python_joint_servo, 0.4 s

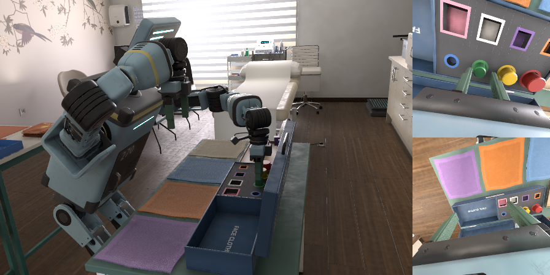R joints 158 42 -89 108 -53 106 -108, 390 -186 367, 0 0 -100, 0 100 0, 110. L joints 125 2 -99 57 -81 86 -125, 605 4 111, 0 0 -100, -1 100 0, 41. Torso joints 375. Base. Camera 796 -1159 654, -30 90 -32, 95 29 -7
right.servo_j([2.763, 0.740, -1.548, 1.891, -0.923, 1.847, -1.891])
right.gripper.move(0.110)
left.servo_j([2.184, 0.040, -1.723, 1.002, -1.406, 1.506, -2.179])
left.gripper.move(0.041)
torso.move(0.375)
base.move(0.000, 0.000, 0.000)

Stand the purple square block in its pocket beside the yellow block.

left.servo_j([2.235, 0.198, -1.724, 1.163, -1.406, 1.532, -2.019])
